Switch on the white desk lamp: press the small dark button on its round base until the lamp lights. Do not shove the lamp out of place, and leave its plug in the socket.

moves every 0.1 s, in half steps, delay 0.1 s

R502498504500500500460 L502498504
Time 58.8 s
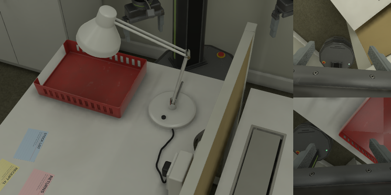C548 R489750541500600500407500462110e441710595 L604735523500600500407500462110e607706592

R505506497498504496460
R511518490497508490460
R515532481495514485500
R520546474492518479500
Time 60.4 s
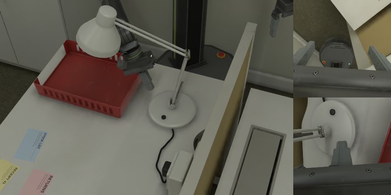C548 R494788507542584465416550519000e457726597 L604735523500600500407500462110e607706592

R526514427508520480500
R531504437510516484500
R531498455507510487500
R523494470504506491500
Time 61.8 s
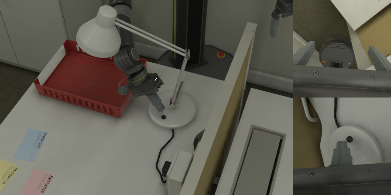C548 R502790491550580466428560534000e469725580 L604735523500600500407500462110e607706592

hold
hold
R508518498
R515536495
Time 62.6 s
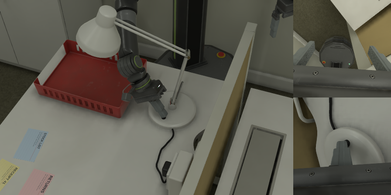C548 R504798490550579466428560534000e475726577 L605735523500600500407500462110e607706592

hold
L501500502
hold
hold
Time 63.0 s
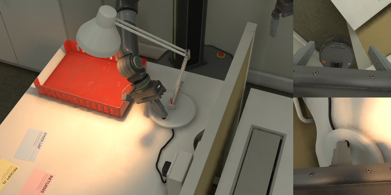C548 R504798490550579466428560534000e476726577 L604735523500600500407500462110e607705592

R495486507498502501500
R489468510496504502500
R479448520492508502500
R471434531485512501540
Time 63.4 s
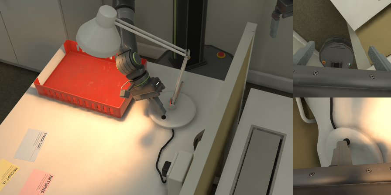C548 R502792491548579462429561535000e469727583 L604735523500600500407500462110e607706592

R465430542479514499540
R463430548477518498540
R464434549475520499540
R466436548473520500540
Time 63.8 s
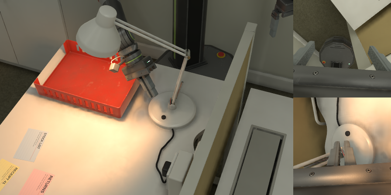C548 R493778501542571443433566533022e452724602 L604735523500600500407500462110e607706592

R469444545475518499540
R473452540479516499540
R479462533486512498540
R485472523490508498540
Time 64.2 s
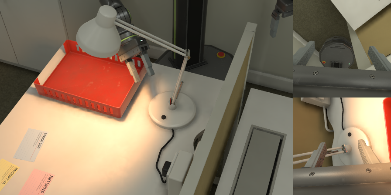C548 R487767509535561429437571531080e442718615 L604735523500600500407500462110e607705592

R493486513493504499530
R498494505
hold
hold
